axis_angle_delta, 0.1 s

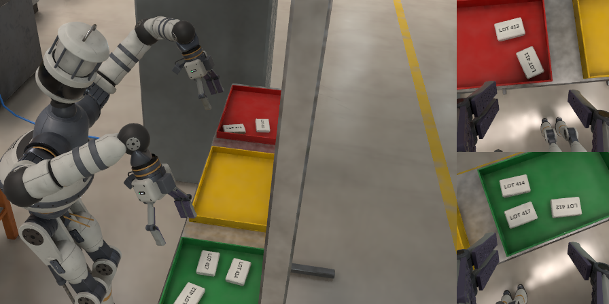R 469 -400 1114, 40 -15 -90, -36 -93 0, 95. L 446 187 1119, 40 -3 -92, -8 -100 0, 95. Camera 706 -1255 1972, -11 80 -59, 99 16 4

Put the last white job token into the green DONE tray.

right position: -2.0 0.1 0.5; rotation: 0.22 0.69 -0.69 2.2
left position: 0.0 0.0 0.1; rotation: 0.23 -0.97 0.09 0.2
